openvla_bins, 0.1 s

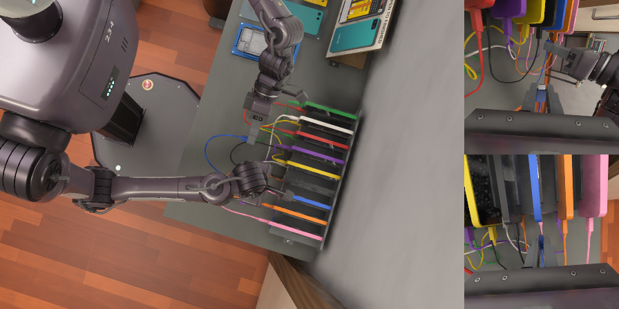R 82 89 1228, 21 17 96, -30 95 -10, 7. L 52 -44 1184, -25 84 49, -18 46 -87, 16. Base. Camera 1334, 0 -10 -99

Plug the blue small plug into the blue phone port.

128 128 128 128 127 128 0 128 128 128 128 128 128 0 128 128 128
